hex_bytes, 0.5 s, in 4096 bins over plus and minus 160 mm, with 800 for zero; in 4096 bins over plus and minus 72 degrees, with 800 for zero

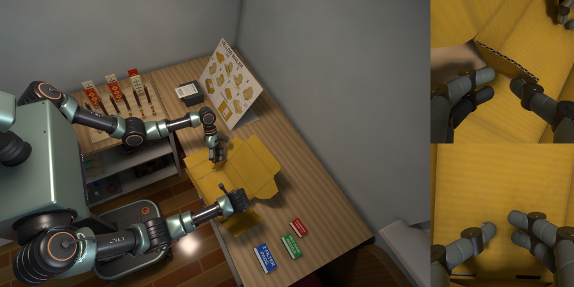R 94 1063 315, -11 96 27, 75 -10 65, 13, tips 0 -15 143, 12 14 145, -12 17 144. L 50 1022 501, 23 84 -50, -42 -38 -83, 15, tips 0 17 145, 12 -16 146, -12 -16 146. Base. Camera 1082, 3 86 50, 100 -4 0

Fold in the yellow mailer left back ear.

7F8805808800800800E108007D781780082880D80081880888B8978B481180E408DE6800800800800800800800800800800800800
